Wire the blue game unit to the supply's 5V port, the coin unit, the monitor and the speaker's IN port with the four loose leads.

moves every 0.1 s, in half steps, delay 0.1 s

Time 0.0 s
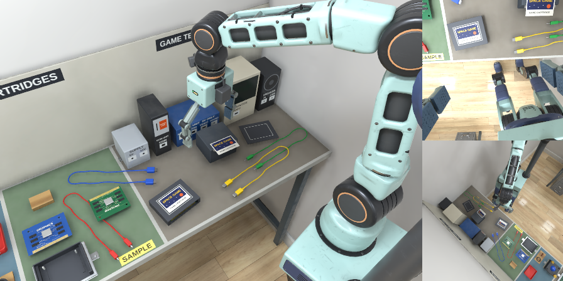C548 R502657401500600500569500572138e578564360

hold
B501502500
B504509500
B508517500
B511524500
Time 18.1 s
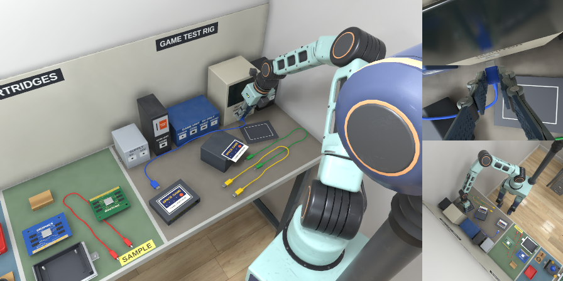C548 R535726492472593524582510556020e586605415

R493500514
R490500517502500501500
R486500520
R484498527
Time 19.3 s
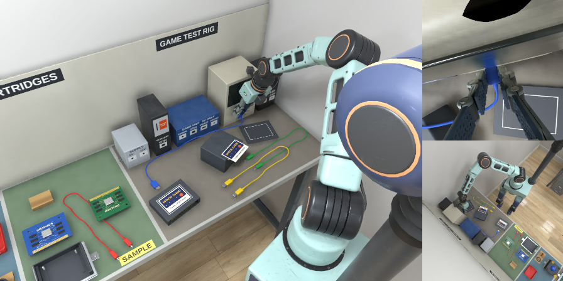C548 R533726496473593524582509557020e584607417

hold
hold
R500500500
R498500500500500500513
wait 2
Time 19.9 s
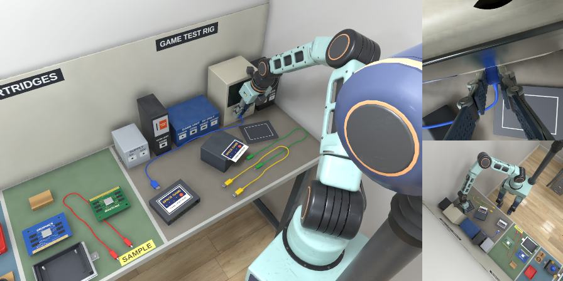C548 R533726496473593525582509557021e584607417

hold
hold
hold
R506476492
R510452481500500500496
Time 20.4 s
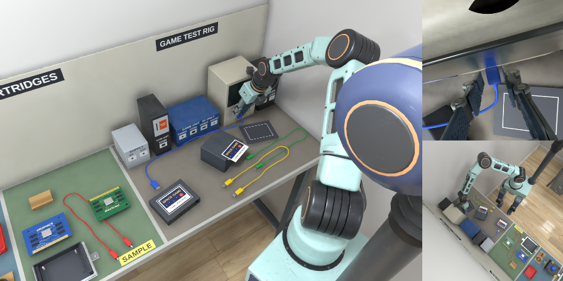C548 R533726496473593525582509557033e584607417

R514438462499500496500
R513446441496500493487
R508466420495502489500
R502490405492502485490
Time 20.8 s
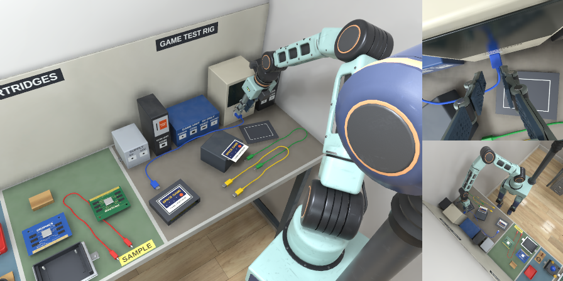C548 R536715488476594524582507557023e585595408

R496518413490502484500
R491542436490502484500
R485558471489500488500
R480558501490500492500
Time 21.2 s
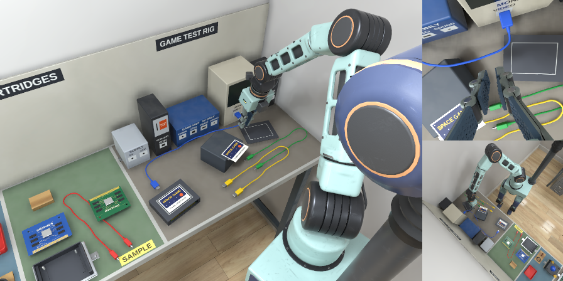C548 R535718470487597519583501555014e575587402

R476542520493500496500
R471518532
R469506534
R471508534
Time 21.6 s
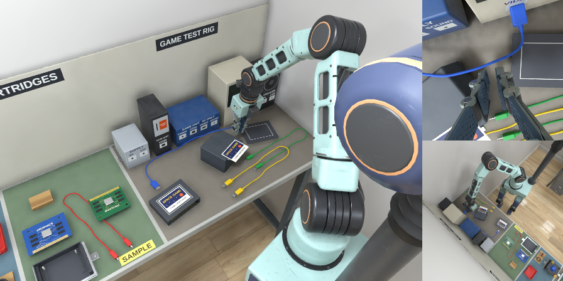C548 R530726473490599514583500555014e569595410

R472512531e489526521
R477516526e491526521
R490522511e493518514
R506526492e501506504
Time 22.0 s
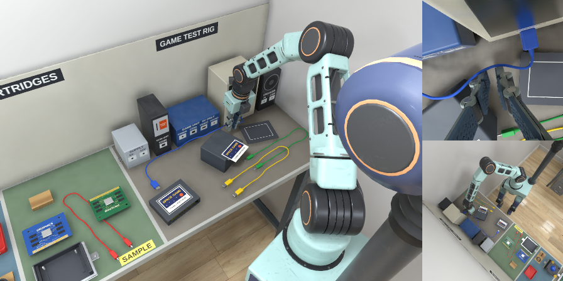C548 R524729480490599514583500555013e566601415

R525516476504500501500
R541498464505498503503
R545478465505492503503
R542464469505484503506
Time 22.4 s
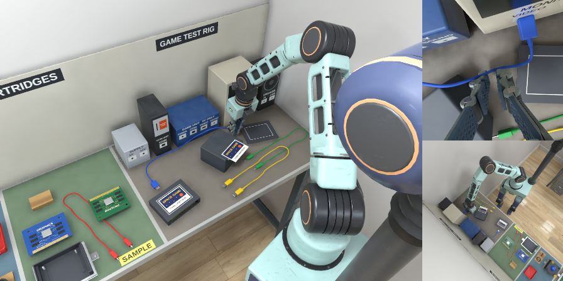C548 R528732475489598516583500556014e568599413

R535452475503474503500
R531448482501470504500
R522456489500474502500
R515470492500482502500
